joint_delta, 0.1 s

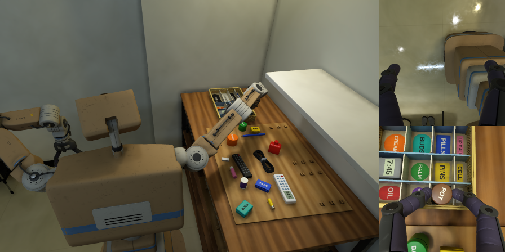R joints -44 129 5 36 -16 54 -151, 537 -700 83, 56 -4 -83, -6 -100 0, 28, tips 0 -22 146, 0 22 146. L joints 132 46 -99 136 -84 28 -90, 306 270 25, 0 0 -100, 0 -100 0, 126, tips 0 75 146, 0 -74 147. Torso joints 275. Base. Camera -613 -130 882, 78 -15 -60, -18 -98 1

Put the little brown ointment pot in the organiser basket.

R496498474503557501544485t500510497i500486495 L498500499500501498500500 T501 B500500500
